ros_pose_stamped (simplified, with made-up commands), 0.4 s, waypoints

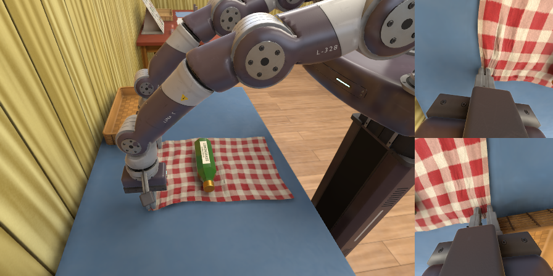R 587 -124 14, 0 0 -100, 100 0 0, 16. L 584 111 14, 0 0 -100, -100 0 0, 2. Base. Camera 491 468 509, -11 -77 -63, -99 12 3
right_pose: {position: {x: 0.5873, y: -0.1243, z: 0.0136}, orientation: {x: 0.706, y: 0.709, z: 0.002, w: 0.001}}
right_gripper: {position: 0.0161}
left_pose: {position: {x: 0.5843, y: 0.1111, z: 0.0135}, orientation: {x: -0.708, y: 0.706, z: -0.003, w: 0.001}}
left_gripper: {position: 0.0020}
base: {forward: 0.0000, left: 0.0000, turn_left: 0.000}

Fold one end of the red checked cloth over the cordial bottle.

right_pose: {position: {x: 0.5818, y: -0.1249, z: 0.0104}, orientation: {x: 0.706, y: 0.709, z: 0.000, w: -0.001}}
right_gripper: {position: 0.0032}
left_pose: {position: {x: 0.5777, y: 0.1115, z: 0.0104}, orientation: {x: -0.708, y: 0.706, z: 0.000, w: -0.002}}
left_gripper: {position: 0.0023}
base: {forward: 0.0000, left: 0.0001, turn_left: 0.000}
